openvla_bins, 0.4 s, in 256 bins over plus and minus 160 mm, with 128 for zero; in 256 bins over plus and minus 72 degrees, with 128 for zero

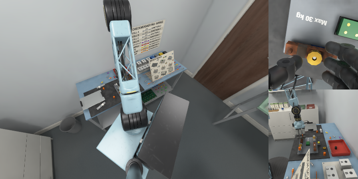R -132 -10 1068, 0 57 82, 75 -54 38, 36, tips 0 -31 175, 30 29 178, 0 29 178, -30 28 178. Base. Camera 967, 0 -57 -82

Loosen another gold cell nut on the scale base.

128 127 129 128 179 202 61 128 128 128 128 128 128 128 128 128 128 128 128 128 128 128
